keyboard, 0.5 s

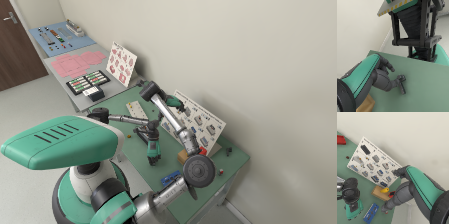R -2 621 627, 0 100 0, 77 0 64, 96, tips 15 -12 123, 21 106 124, 4 106 125, -13 107 122, -28 104 102. L -108 974 595, -1 100 1, 0 -1 100, 14, tips 15 -26 124, 15 -67 125, 7 -44 74, -10 -41 66, -21 -40 59. Base. Camera 1036, -1 70 72, 100 1 0

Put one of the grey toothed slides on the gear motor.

L> a1 f23 w3 e1 x1
